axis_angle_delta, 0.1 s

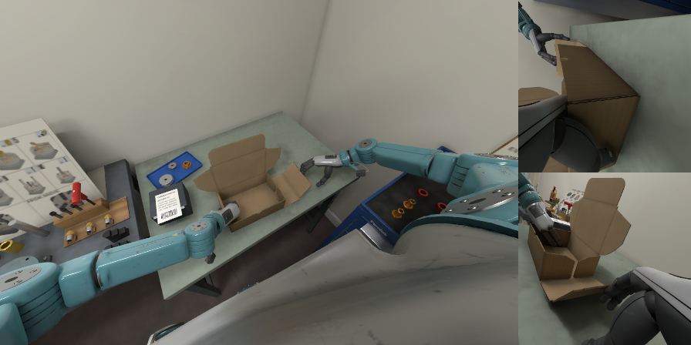R 393 -399 46, -7 42 -91, 79 58 21, 56, tips 15 11 124, 22 82 126, 4 82 125. L 433 -38 21, 68 13 -72, -13 99 6, 3, tips 11 -38 123, 24 -55 123, 5 -57 124. Base. Head -26 52. Camera 115 -32 616, 55 -27 -79, -43 -90 0

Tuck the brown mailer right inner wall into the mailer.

right position: 0.2 0.1 0.1; rotation: -0.06 -0.49 0.87 3.2; gripper: 5.6; thumb: 0.0 0.0 0.0; index: -0.1 0.0 -0.1; middle: 0.0 0.1 0.0
left position: -0.1 0.1 -0.8; rotation: 0.76 0.44 0.47 1.7; gripper: 0.0; thumb: 0.9 -3.2 -1.7; index: -0.4 1.7 -0.8; middle: 0.0 0.9 -0.4
base: 0.0 0.0 0.0
